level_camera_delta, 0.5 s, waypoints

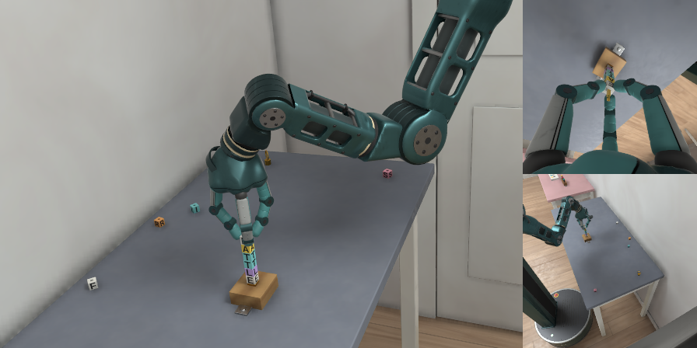R -89 514 851, 0 100 0, 92 0 -39, 16, tips 0 -16 152, 13 8 152, -14 8 152. Camera 644, -5 43 90, 99 12 0

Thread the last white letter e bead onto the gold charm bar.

R500500500500500500506t500496500i503502500m497502500
